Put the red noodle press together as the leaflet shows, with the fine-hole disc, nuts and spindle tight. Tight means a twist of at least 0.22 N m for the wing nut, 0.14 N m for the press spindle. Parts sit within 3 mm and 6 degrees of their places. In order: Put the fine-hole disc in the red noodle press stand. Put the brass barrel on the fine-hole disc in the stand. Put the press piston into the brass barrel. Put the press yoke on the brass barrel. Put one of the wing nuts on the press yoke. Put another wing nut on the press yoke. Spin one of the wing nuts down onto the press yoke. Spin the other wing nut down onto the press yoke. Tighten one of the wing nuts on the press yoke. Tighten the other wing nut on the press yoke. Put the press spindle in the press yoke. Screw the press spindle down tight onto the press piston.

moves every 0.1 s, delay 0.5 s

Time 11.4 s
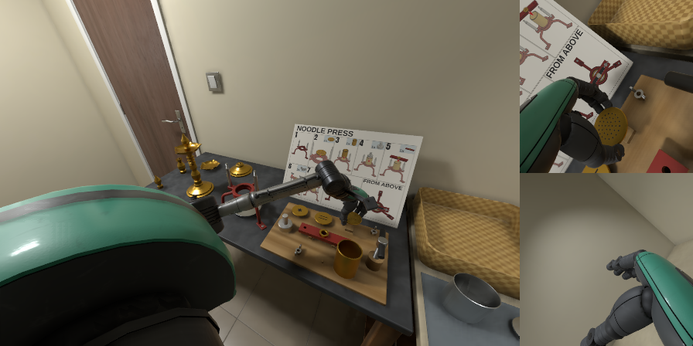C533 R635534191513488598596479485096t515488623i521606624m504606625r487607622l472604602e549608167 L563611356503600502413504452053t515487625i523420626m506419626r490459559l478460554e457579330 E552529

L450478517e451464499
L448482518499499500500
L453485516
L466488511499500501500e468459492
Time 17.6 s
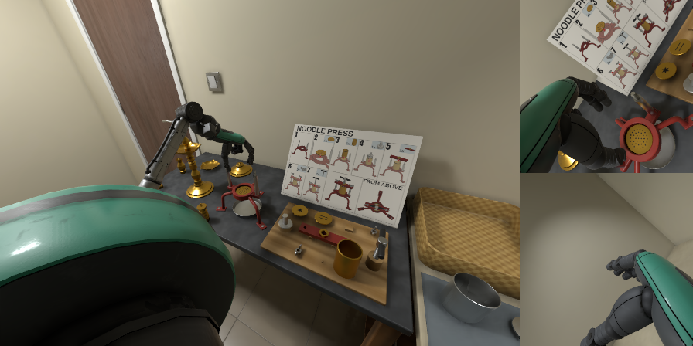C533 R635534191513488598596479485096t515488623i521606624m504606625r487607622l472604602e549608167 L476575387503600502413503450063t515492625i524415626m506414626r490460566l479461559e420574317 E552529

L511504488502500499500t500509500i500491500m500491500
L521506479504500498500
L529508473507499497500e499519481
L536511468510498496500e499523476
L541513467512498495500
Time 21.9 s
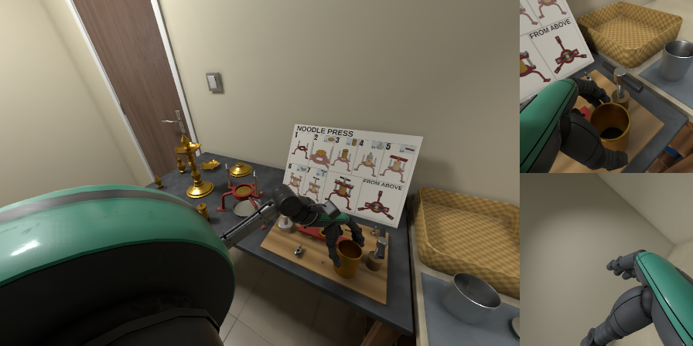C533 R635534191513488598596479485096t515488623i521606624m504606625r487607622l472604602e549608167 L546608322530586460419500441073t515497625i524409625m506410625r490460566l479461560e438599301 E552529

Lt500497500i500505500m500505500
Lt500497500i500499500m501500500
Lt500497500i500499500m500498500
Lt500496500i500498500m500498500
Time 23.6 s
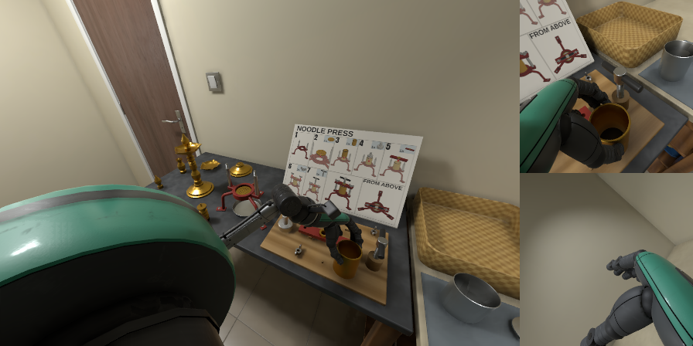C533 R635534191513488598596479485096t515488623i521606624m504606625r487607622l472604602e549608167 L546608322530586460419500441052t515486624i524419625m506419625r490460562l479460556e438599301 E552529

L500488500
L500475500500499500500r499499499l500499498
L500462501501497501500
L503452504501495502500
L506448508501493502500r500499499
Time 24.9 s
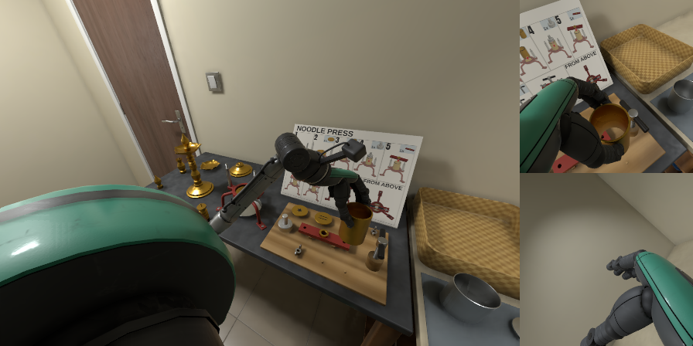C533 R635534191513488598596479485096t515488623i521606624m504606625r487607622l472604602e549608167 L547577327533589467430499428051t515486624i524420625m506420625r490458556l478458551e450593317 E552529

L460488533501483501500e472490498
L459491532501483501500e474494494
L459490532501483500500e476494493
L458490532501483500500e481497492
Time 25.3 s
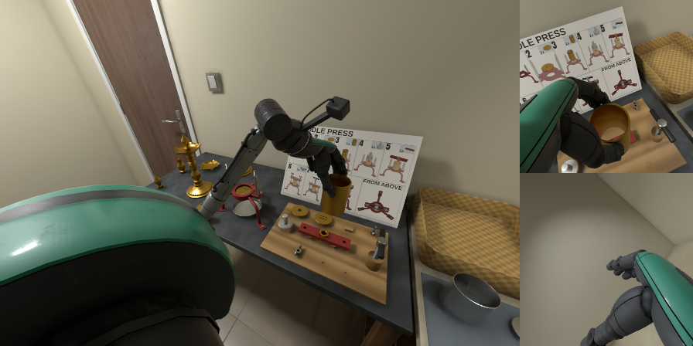C533 R635534191513488598597479485096t515488623i521606624m504606625r487607622l472604602e549608167 L536565339536590476446499416051t515486624i524420625m506420626r490458556l478458551e450586324 E552529

L457491531501483499500e482498491
L456491529501483499500e481497491
L455490528501483499500e486499492
L455489529500483498500e493502494
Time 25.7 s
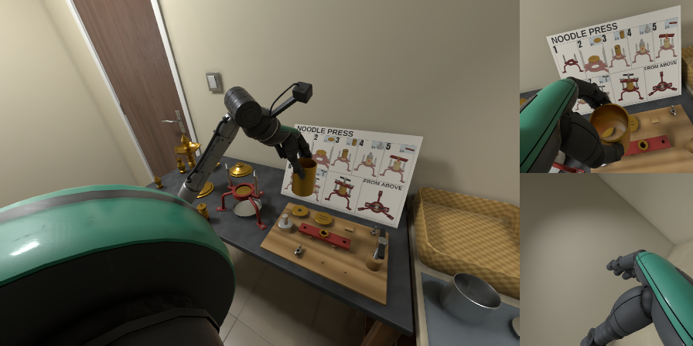C533 R635534191513488598596479485096t515488623i521606624m504606625r487607622l472604602e549608167 L518560354541590487470500405051t515486624i524420625m506420625r490458556l478458551e435580323 E552529

L456491530500484498500
L457494531500485498500
L460500531500487498500t504478496r500499500
L464508530500488498500
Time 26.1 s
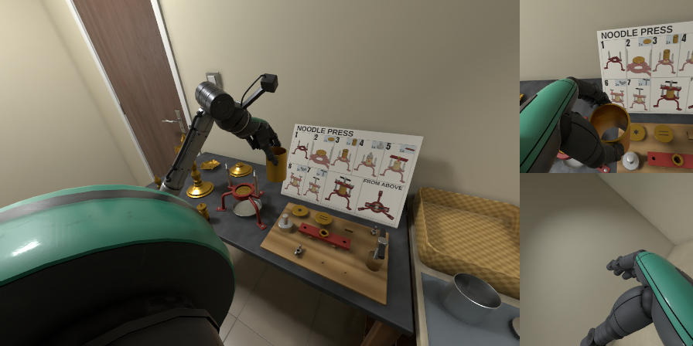C533 R635534191513488598597479485096t515488623i521606624m504606625r487607622l472604602e549608167 L503557365544590496490501401051t515486624i524420625m506420626r490458556l478458551e430579320 E552529

L471521525500490498500
L480533517500492498500
L489542509500494499500
L496543503e499522470
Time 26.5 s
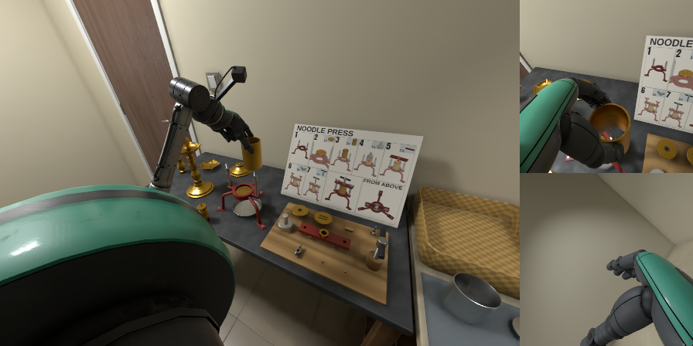C533 R635534191513488598596479485096t515488623i521606624m504606625r487607622l472604602e549608166 L484554379547588507513500401051t515486624i524420625m506420625r490457556l478458551e428581317 E552529

L499536500t501477496
L500525499
L500514499
hold
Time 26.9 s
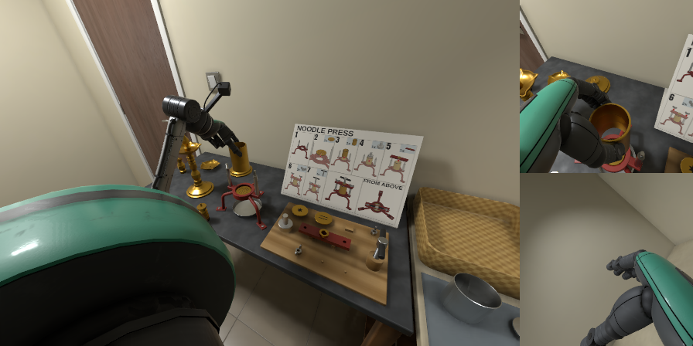C533 R635534191513488598596479485096t515488623i521606624m504606625r487607622l472604602e550608166 L476564387549587511524499403051t516486624i524420626m506420625r490457556l478458551e428586312 E552529

hold
hold
hold
hold
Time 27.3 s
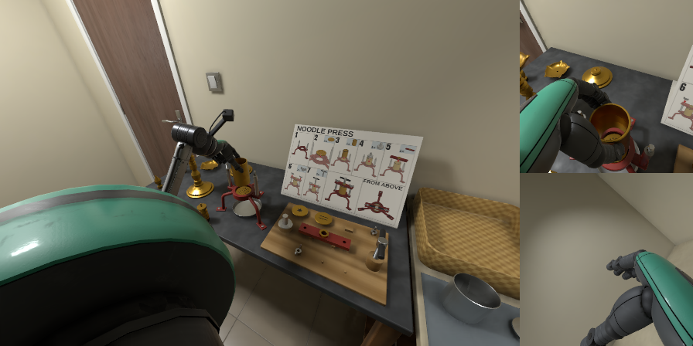C533 R635534191513488598596479485096t515488623i521606624m504606625r487607622l472604602e549608167 L475577388548587512526500403051t515486624i524420626m506420625r490457556l478458551e428593302 E552529

hold
L501498499
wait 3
L499502499
L500506499501500501500
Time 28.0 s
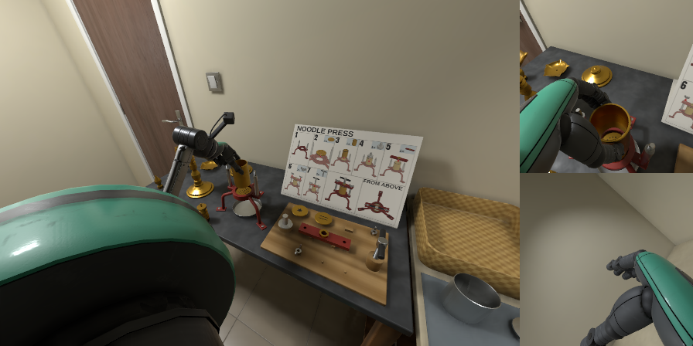C533 R635534191513488598596479485096t515488623i521606624m504606625r487607622l472604602e549608167 L475578387548587512526500403051t515486624i524420626m506420626r490457556l478458551e428594301 E552529

L500508499501500502500
L500508499
L500507499
L500507499
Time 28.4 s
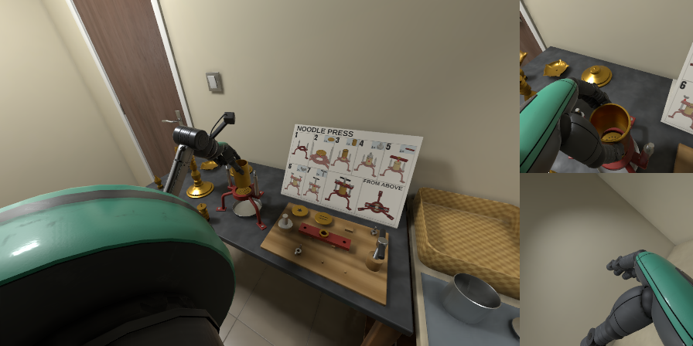C533 R635534191513488598596479485096t515488623i521606624m504606625r487607622l472604602e549608167 L475579387548587512525500403051t515486624i524420626m506420626r490457556l478458551e428594301 E552529

L500505500
L500506500
L500505499
L500505499
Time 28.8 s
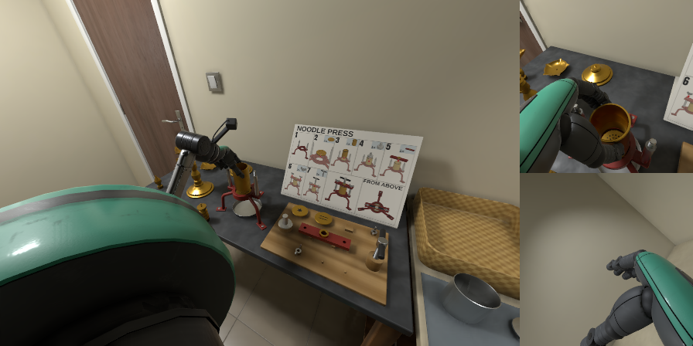C533 R635534191513488598596479485096t515488623i521606624m504606625r487607622l472604602e549608167 L475583387547588513525501403051t515486624i524420626m506420626r490457556l478458551e428595298 E552529

L500502499
hold
hold
hold
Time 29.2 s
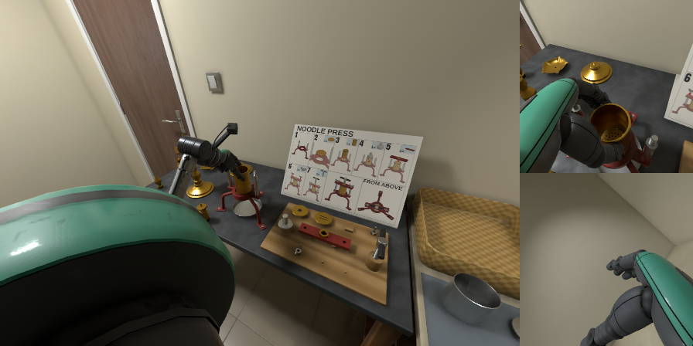C533 R635534191513488598596479485096t515488623i521606624m504606625r487607622l472604602e549608167 L475585387547587513525501403051t515486624i524420626m506420626r490457556l478458551e428596297 E552529

L500499500t501489499i499506500m500506499
Lt501500500i500501500m500501500
Lt500501500i500499500m500499500
Lt500501500i500498500m500498500
Lt500501500i500498500m500498500
Lt500502500i500497500m500497500
Lt500508500i500492500m500492500r500502503l500501503
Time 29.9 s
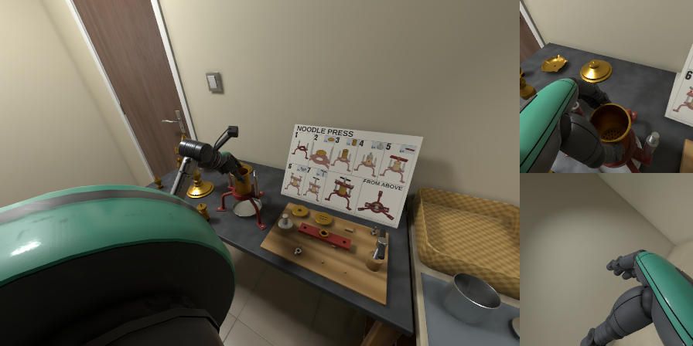C533 R635534191513488598596479485096t515488623i521606624m504606625r487607622l472604602e549608167 L475587387547587513525501403052t515487624i524420626m506420626r490457556l478458551e428597296 E552529

Lt500508500m500492500r500503504
Lr500502507l501502506
Ll500501504
L500497500r500500504l500500503
L500492500r500500502l500500502
L500484500r500500502
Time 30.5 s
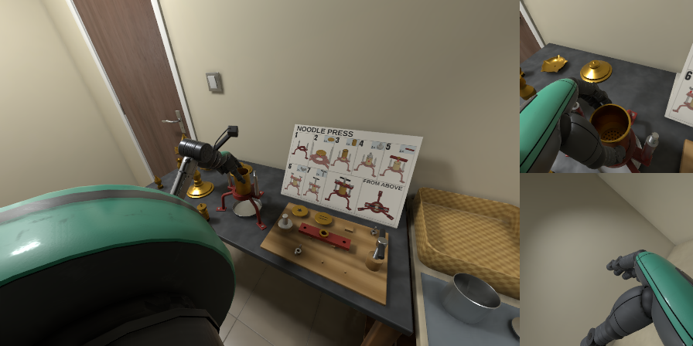C533 R635534191513488598596479485096t515488623i521606624m504606625r487607622l472604602e549608167 L475587387547587513525501403062t515491625i524414626m506415626r490457557l478459551e428597296 E552529

L500478500500500501500
L500473500r500500501l501500501
L499471500
L499475499
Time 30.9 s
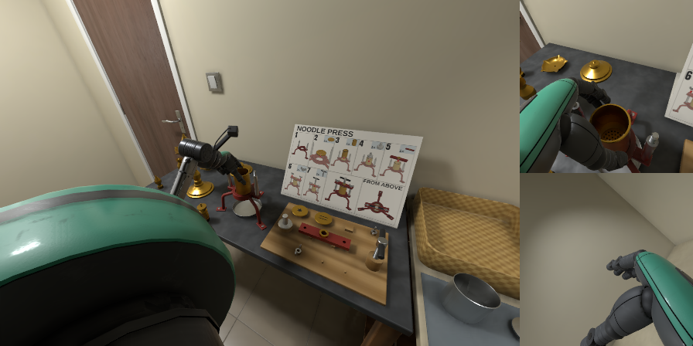C533 R635534191513488598596479485096t515488623i521606624m504606625r487607622l472604602e549608167 L475586387547587513525501403073t515497625i524410626m506409626r490460564l478460557e428597296 E552529

L500482500l500500501
L500490500
L500495500
hold
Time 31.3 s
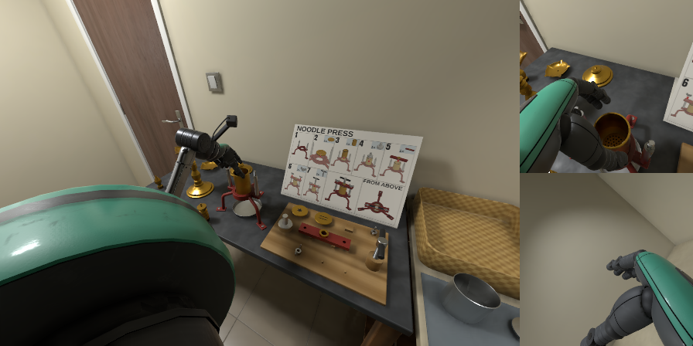C533 R635534191513488598596479485096t515488623i521606624m504606625r487607622l472604602e549608167 L475578387546588513526501403073t515497625i524410626m506409626r490460565l478461558e428594302 E552529

hold
hold
hold
hold
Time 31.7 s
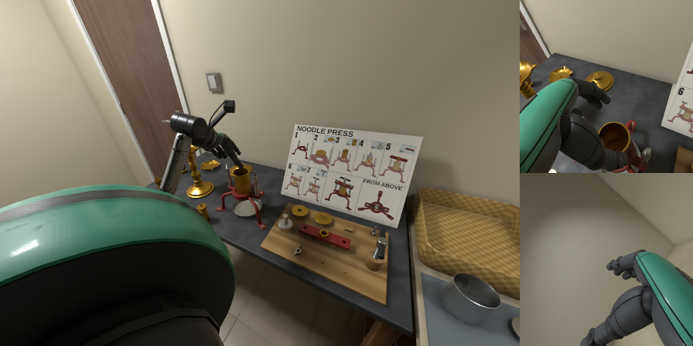C533 R635534191513488598596479485096t515488623i521606624m504606625r487607622l472604602e549608167 L475571387546588513526501403073t515497625i524410626m506409626r490460566l479461560e428591307 E552529

L500501501e497499499
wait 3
Li500499500m500501499
Lt500504500i498495500m499513497
Lt500509500i495490500m499535482
